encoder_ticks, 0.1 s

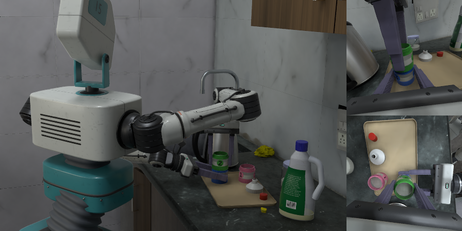R joints 104 37 -106 84 102 -84 -166, 529 -215 83, 0 0 -100, -51 86 0, 62. L joints 47 5 -77 87 -4 -36 -125, 535 -219 31, 65 -70 -31, -73 -68 0, 62. Torso joints 345. Base. Camera -936 -980 657, 81 54 -23, 56 -83 1
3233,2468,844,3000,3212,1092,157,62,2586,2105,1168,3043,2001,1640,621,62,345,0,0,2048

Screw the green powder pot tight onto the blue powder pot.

3240,2469,831,3005,3216,1101,348,54,2588,2105,1167,3045,2006,1638,620,54,344,0,0,2048
